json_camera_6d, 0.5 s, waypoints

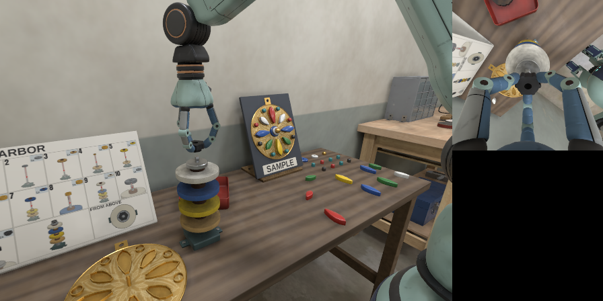R -75 -17 539, 2 94 33, 69 23 -69, 31, tips 0 -23 145, 21 12 145, -21 12 145. Base. Camera 440, -1 -94 -33
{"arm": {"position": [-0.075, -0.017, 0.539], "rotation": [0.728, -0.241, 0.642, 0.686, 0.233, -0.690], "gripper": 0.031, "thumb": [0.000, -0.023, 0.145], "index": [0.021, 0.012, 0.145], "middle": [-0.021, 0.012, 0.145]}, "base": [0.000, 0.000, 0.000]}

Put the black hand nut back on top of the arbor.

{"arm": {"position": [-0.074, -0.010, 0.543], "rotation": [0.729, -0.237, 0.643, 0.685, 0.230, -0.691], "gripper": 0.015, "thumb": [0.000, -0.003, 0.136], "index": [-0.006, -0.003, 0.129], "middle": [0.007, -0.003, 0.128]}, "base": [0.000, 0.000, 0.000]}
